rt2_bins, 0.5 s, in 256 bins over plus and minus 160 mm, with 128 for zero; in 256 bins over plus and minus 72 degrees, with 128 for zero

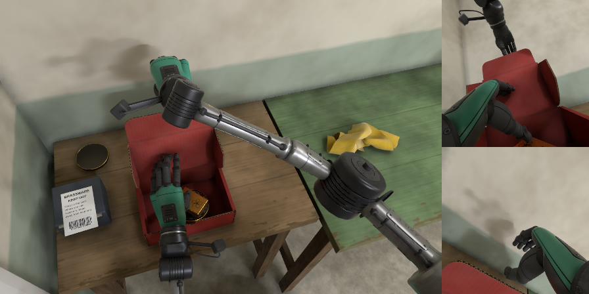R 775 -139 302, 36 -18 -92, 83 -39 40, 50, tips 15 14 124, 21 79 126, 4 79 125, -12 80 121, -27 82 109. L 664 -88 112, 62 -64 -45, -52 8 -85, 96, tips 16 8 124, 21 -105 124, 4 -106 125, -12 -107 121, -28 -104 102. Base. Camera 307 136 851, 40 -40 -82, -67 -75 4

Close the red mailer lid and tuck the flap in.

0 94 143 127 129 129 128 122 128 128 128 128 128 128 128 128 128 128 128 128 128 128 128 128 128 128 128 128 128 0 127 127 129 128 128 128 128 128 128 128 128 128 128 128 128 128 128 128
